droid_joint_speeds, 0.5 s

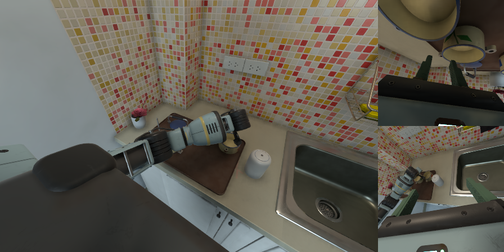R joints 37 99 26 141 102 -62 -128, 362 -269 1271, 73 36 -58, 28 -93 -24, 110. L joints 76 11 -56 67 8 -97 85, 661 198 915, 44 49 -75, -74 67 -1, 40. Torso joints 467. Base. Head 32 42. Camera 145 45 1392, 63 40 -67, 53 -85 0

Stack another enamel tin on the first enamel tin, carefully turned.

[0.00, 0.00, 0.00, 0.00, 0.00, 0.00, 0.00, 0.00, -0.07, 0.00, -0.01, -0.19, -0.04, 0.24, -0.01, 0.64, 0.000, 0.000, 0.000, 0.000, 0.00, 0.00]
